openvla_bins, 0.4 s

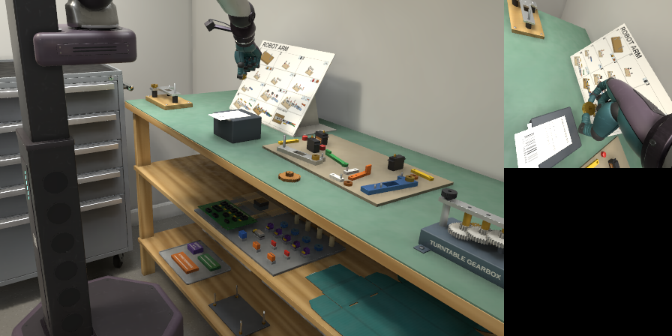R -31 -287 1508, -4 93 35, 19 -34 92, 13, tips 17 27 107, 17 65 108, 7 45 63, -10 42 56, -22 41 51. Base. Camera 1301, 4 -93 -36

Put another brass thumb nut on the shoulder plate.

129 129 127 128 128 128 0 128 128 128 128 128 128 128 128 128 128 128 128 128 128 128 128 136 128
